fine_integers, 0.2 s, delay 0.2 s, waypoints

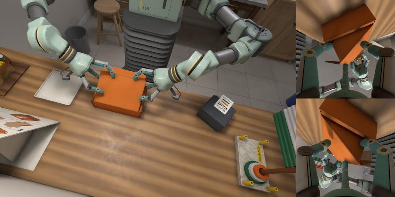R 560 -113 113, -5 67 -74, -100 -1 6, 80, tips 0 -50 147, 43 25 147, -39 21 146. L 547 54 114, 5 -66 -75, 99 14 -5, 82, tips 0 50 147, 37 -25 147, -45 -26 146. Base. Camera 889 95 633, -50 -2 -87, -22 97 11
55974,-11282,11313,-17993,18226,7542,8001,0,-4969,14677,4298,2528,14651,-3931,2077,14610,54748,5396,11424,16471,19355,-6875,8153,0,5043,14662,3673,-2476,14658,-4462,-2586,14641,0,0,0

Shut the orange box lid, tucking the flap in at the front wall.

56042,-11339,11265,-18002,18259,7471,7676,0,-4907,14658,4158,2453,14651,-3663,2139,14583,54922,6019,11086,16471,19368,-6859,8355,0,5005,14623,4273,-2476,14658,-4284,-2466,14646,26,-9,-1
